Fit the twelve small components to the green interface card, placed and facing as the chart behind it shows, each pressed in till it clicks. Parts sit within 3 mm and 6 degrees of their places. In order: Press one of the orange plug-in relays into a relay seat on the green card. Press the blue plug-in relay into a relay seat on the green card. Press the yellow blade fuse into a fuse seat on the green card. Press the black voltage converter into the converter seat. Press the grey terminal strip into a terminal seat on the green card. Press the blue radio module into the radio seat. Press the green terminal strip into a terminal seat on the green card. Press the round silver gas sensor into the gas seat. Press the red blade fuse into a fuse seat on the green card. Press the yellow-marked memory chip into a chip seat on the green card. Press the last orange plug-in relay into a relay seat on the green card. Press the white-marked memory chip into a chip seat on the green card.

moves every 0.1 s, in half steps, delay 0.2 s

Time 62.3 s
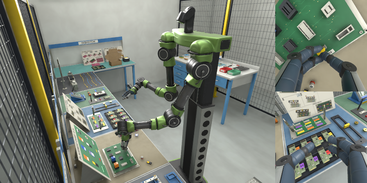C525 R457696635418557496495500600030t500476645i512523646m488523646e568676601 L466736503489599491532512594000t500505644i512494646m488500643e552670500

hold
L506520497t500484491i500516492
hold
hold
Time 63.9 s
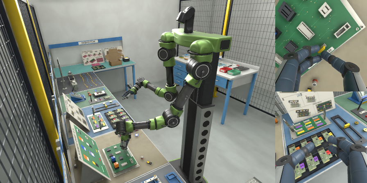C525 R457695634418557496495500600030t500476645i512523646m488523646e568677601 L466734503491600496539507592000t500508642i512488647m488494643e550669499

Lt500505502m500494502
Lt500504502
Lt500499501i500505500m500502501
Lt500497501
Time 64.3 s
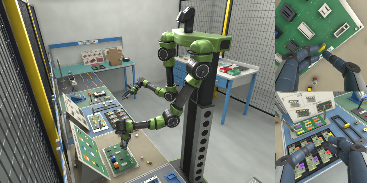C525 R457696634418557496495500600030t500476645i512523646m488523646e568677601 L466733503492600496539507592007t500512644i512486647m488489645e550669499

Lt500496500i500506499m500504500
Lt500495500i500506500m500505500
Lt500495500i500505500m500505500
L503504500t500499500i500501500m500501500
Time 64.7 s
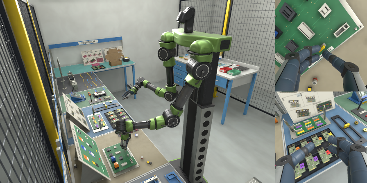C525 R457696635418557496495500600030t500476645i512523646m488523646e568677601 L466733503492600496539507592003t500510645i512491647m488491646e550669499

L504508499t500496499i500503499m500503499
L504512499t500492496i500507497m500506497
L504516499t500487494i500510496m500510496
L506518500i500509496
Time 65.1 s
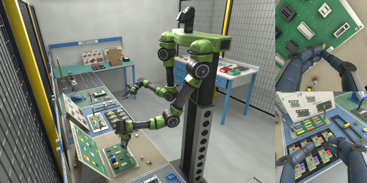C525 R457696635418557496495500600030t500476645i512523646m488523646e568677601 L466734503492600496539507592000t500507645i512495646m488494646e550669499

L507522499
L507522499
hold
L504508499
